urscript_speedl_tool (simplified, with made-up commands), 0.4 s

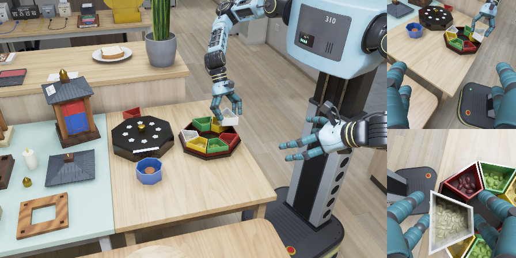R 138 698 1102, 24 85 -46, -89 1 -45, 69, tips 19 -43 131, 19 42 131, -19 36 132, -19 -36 132. L 284 515 696, -54 54 64, 69 -15 71, 112, tips 19 66 131, 19 -66 131, -19 -66 131, -19 66 131. Base. Camera 1611, 0 57 82, 100 0 0

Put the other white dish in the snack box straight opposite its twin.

right: speedl(in_tool([0.005, 0.001, 0.028, -0.13, 0.00, 0.21]), a=5)
right: rq_move(97)
right: set_thumb([0.000, 0.000, 0.000])
right: set_index([0.000, 0.000, 0.000])
right: set_middle([0.000, 0.000, 0.000])
right: set_ring([0.000, 0.000, 0.000])
left: speedl(in_tool([0.000, 0.000, 0.000, 0.00, 0.00, 0.00]), a=5)
left: rq_move(0)
left: set_thumb([0.000, 0.000, 0.000])
left: set_index([0.000, 0.000, 0.000])
left: set_middle([0.000, 0.000, 0.000])
left: set_ring([0.000, 0.000, 0.000])
set_base([0.000, 0.000, 0.000])
